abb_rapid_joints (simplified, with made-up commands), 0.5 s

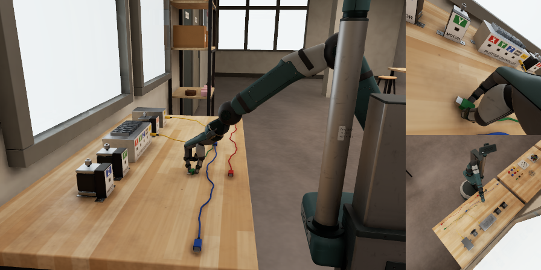R joints -73 20 109 13 13, 204 553 16, -12 6 -99, 45 89 0, 4, tips 15 33 125, 16 61 126, 7 44 69. Torso joints 476. Base. Camera -773 357 439, 94 16 -29, 17 -99 1
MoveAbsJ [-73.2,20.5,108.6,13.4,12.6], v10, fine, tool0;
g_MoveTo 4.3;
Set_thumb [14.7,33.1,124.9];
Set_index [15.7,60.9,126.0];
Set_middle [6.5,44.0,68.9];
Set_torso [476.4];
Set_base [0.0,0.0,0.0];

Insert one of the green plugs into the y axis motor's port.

MoveAbsJ [-71.8,18.1,118.7,-2.8,43.4], v150, fine, tool0;
g_MoveTo 0.0;
Set_thumb [16.1,39.3,123.8];
Set_index [16.4,55.1,124.7];
Set_middle [6.5,43.9,68.7];
